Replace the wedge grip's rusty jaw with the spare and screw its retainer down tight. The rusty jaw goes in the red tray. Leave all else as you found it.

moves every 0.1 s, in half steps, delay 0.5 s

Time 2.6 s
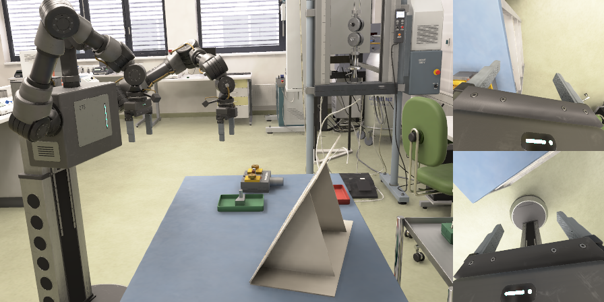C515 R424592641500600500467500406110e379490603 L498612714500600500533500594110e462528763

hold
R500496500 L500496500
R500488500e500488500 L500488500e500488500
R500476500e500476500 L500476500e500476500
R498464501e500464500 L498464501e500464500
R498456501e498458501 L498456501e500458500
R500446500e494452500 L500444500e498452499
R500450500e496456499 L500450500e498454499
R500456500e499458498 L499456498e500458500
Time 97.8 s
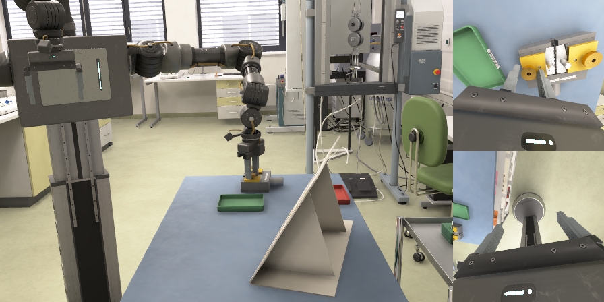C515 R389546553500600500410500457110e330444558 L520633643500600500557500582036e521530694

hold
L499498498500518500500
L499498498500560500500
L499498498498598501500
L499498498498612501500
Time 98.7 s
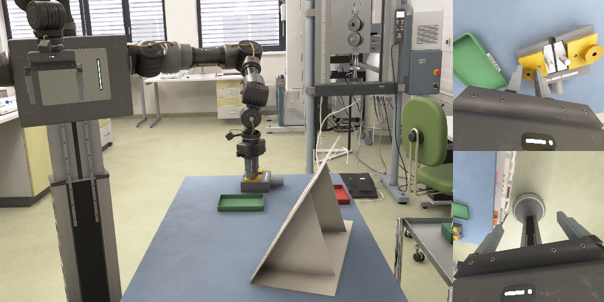C515 R389546553500600500410500457110e330444558 L520633643500600500578500563025e521530694

L498498499500616500500
L498498499500616500500
L498498499500616500500
L498498499500614500500
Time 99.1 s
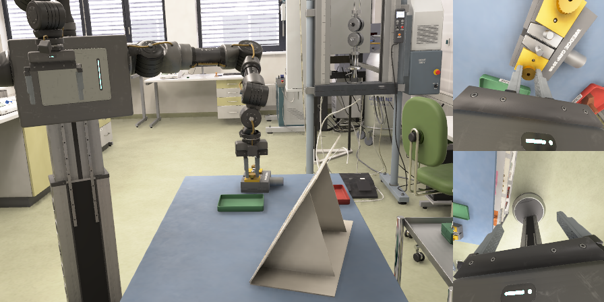C515 R389546553500600500410500457110e330444558 L520633643500600500599500486025e521530694

L498498499501616502500
L498498499501616502500
L498498499500616500500
L498498499500616500500
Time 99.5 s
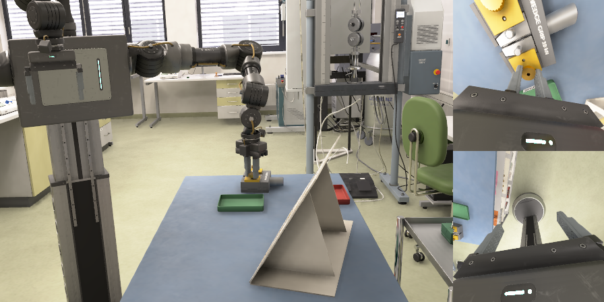C515 R389546553500600500410500457110e330444558 L520633643500600500564500423025e521530694

L498498499500616500500
L498498499500614500500
L498498499500616500500
L498498499500616500500
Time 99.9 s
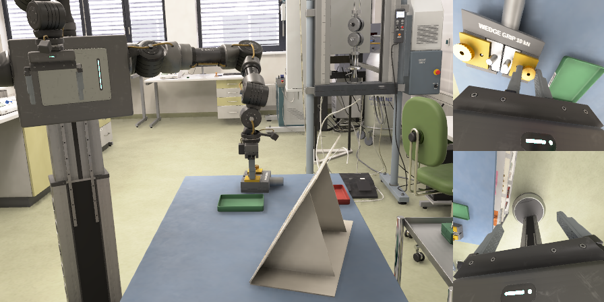C515 R389546553500600500410500457110e330444558 L520633643500600500476500403025e521530694

L498498499500616500500
L498498499500616500500
L498498499500598500500
L499498498500556500500
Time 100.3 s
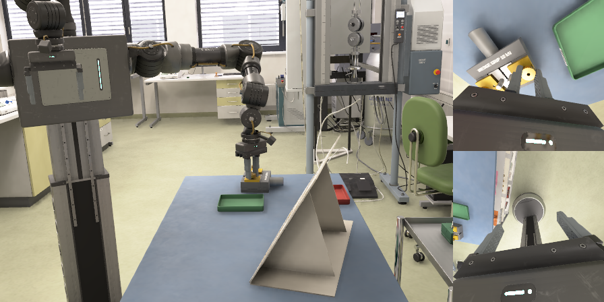C515 R389546553500600500410500457110e330444558 L520633643500600500418500443025e521530694

hold
hold
hold
L499498498500498500511
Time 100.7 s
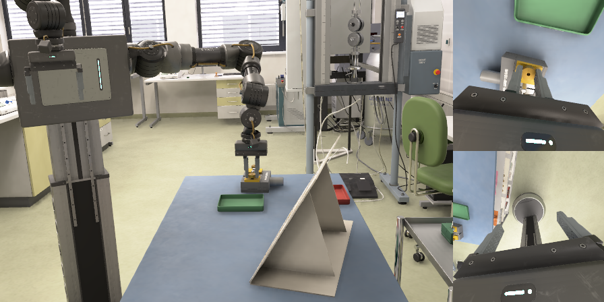C515 R389546553500600500410500457110e330444558 L520633643500600500403500524025e521529694

hold
hold
hold
L498500501
hold
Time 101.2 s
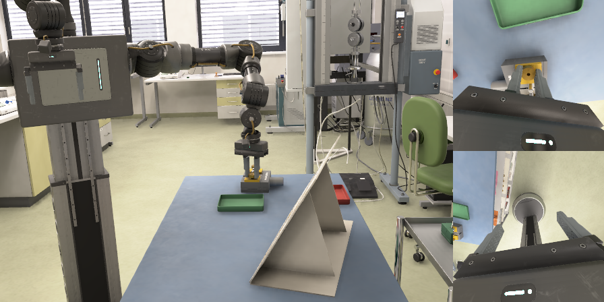C515 R389546553500600500410500457110e330444558 L520633643500600500412500547025e521530694

L499500502500482500500
L501500502500440500500
L500500500500404500500
L500500500500388500500
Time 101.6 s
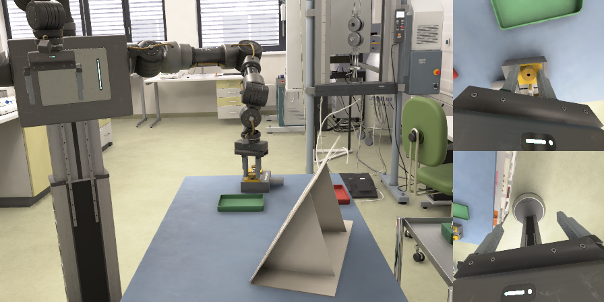C515 R388546553500600500410500457110e330444558 L520633643500600500412500547036e521530694

L500500500500384500500
L500498500500382500500
L500500500500384500500
L498500501500386500500
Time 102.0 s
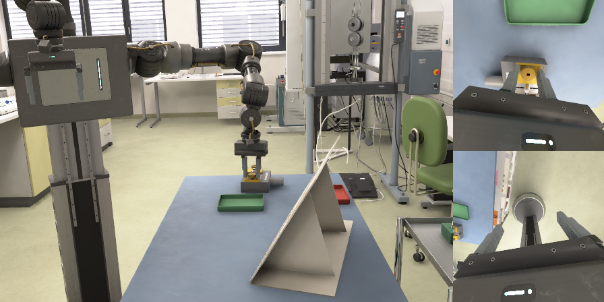C515 R389546553500600500410500457110e330444558 L520633643500600500402500521036e521529694

L500500500500384500500
L500498500500386500500
L500498500500384500500
L498500501500384500500
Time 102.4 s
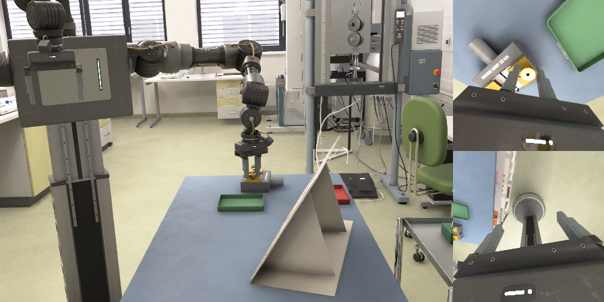C515 R389546553500600500410500457110e330444558 L520633643500600500419500441036e521529694

L498500501502384499500
L500500500500386500500
L500500500500386500500
L500500500500384500500
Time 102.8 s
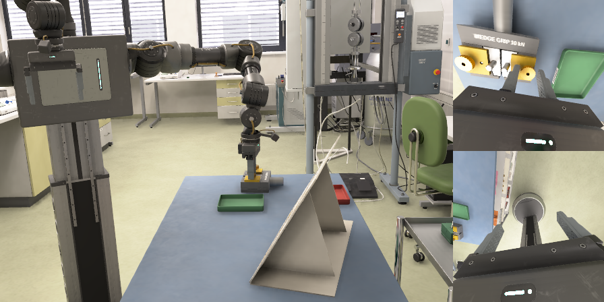C515 R389546553500600500410500457110e330444558 L520633643500600500489500401036e521529694

L500500500500384500500
L500500500500386500500
L500500500500384500500
L500500500500384500500
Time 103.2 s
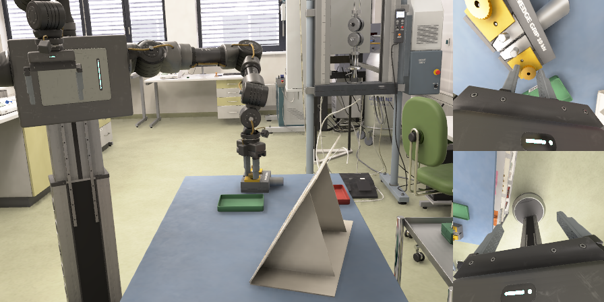C515 R389546553500600500410500457110e330444558 L520633643500600500573500432036e521529694

L500498500500384500500
L498498499500386500500
L498500501500402500500
L500500500500444500500
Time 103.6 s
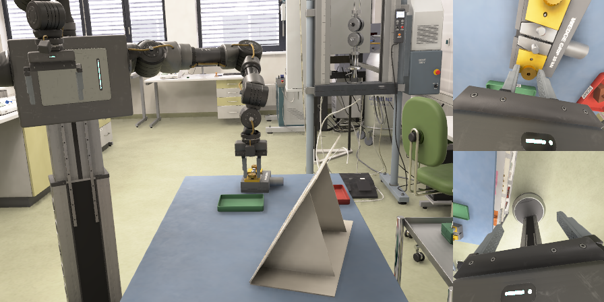C515 R389546553500600500410500457110e330444558 L520633643500600500600500509036e521530694

hold
hold
L498500501500500500464
hold
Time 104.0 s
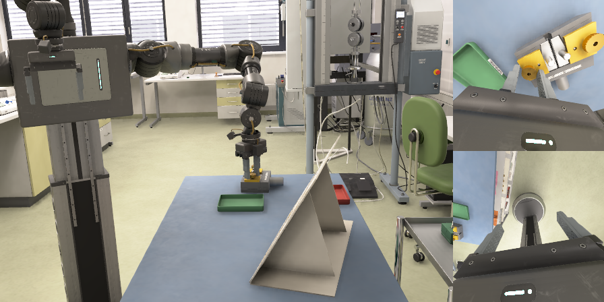C515 R389546553500600500410500457110e330444558 L519633643500600500569500572036e521530694

hold
L500500500
hold
hold
L499500498498518501500
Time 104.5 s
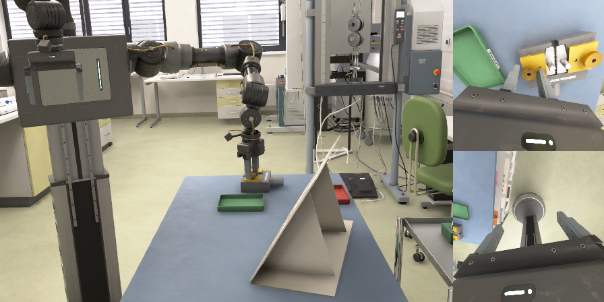C515 R389546553500600500410500457110e330444558 L520633643500600500557500582036e521530694

L499500498498560501500
L499500498500598500500
L498500499500612500500
L498500499500616500500
L498500499500614500500
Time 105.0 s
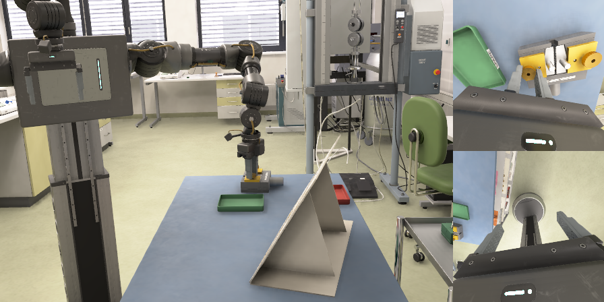C515 R389546553500600500410500457110e330444558 L520633643500600500557500582026e521530694

L498500499500616500500
L498500499500616500500
L498500499500616500500
L499500498500614500500
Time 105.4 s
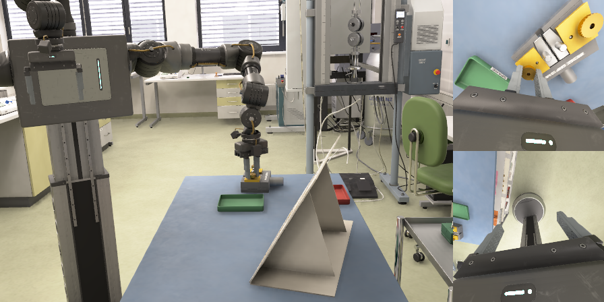C515 R389546553500600500410500457110e330444558 L520633643500600500596500527025e521529694

L499500498500614500500
L499500498500614500500
L499500498500616500500
L499500498500616500500
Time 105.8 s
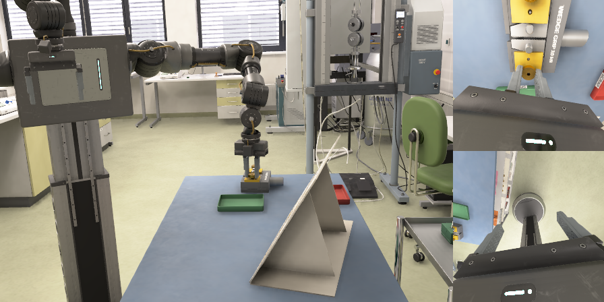C515 R389546553500600500410500457110e330444558 L520633643500600500589500455025e521529694

L499500498500616500500
L499500498500616500500
L499500498500616500500
L499500498500616500500
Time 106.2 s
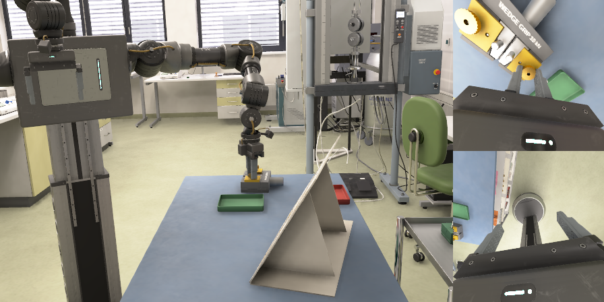C515 R389546553500600500410500457110e330444558 L520633643500600500517500402025e521529694

L499500498500616500500
L499500498500616500500
L499500498500616500500
L499500498500616500500
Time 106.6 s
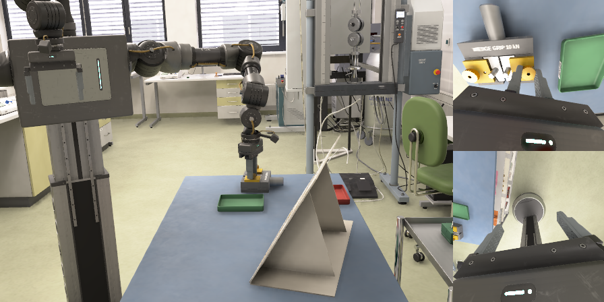C515 R389546553500600500410500457110e330444558 L520633643500600500447500415025e521529694

L499500498500600500500
L499500498500556500500
hold
hold
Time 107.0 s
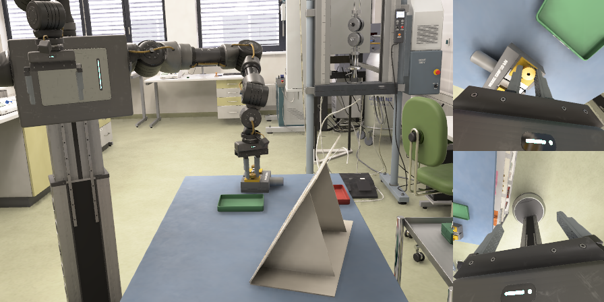C515 R389546553500600500410500457110e330444558 L520633643500600500400500492025e521529694

L498500499500498500511
hold
hold
hold
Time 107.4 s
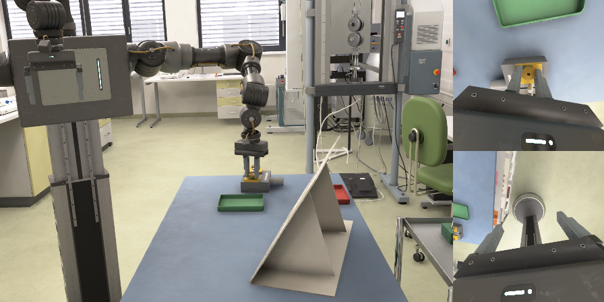C515 R389546553500600500410500457110e330444558 L520633643500600500411500546025e521529694

L500498500500496500500
L500498500500462500500
L502500499500418500500
L500500500500392500500
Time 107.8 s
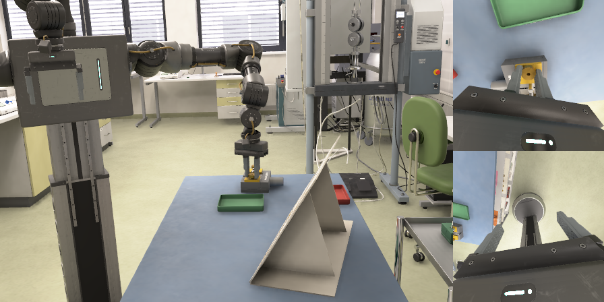C515 R389546553500600500410500457110e330444558 L519633643500600500412500547036e521529694

L500500500500386500500
L500500500500386500500
L500500500500384500500
L498500501500384500500
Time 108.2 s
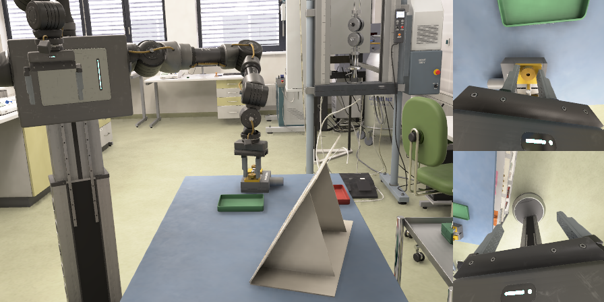C515 R388546553500600500410500457110e330444558 L520633643500600500402500521036e521530694

L499500502500384500500
L501500502500384500500
L500498500502384499500
L499498498502386499500
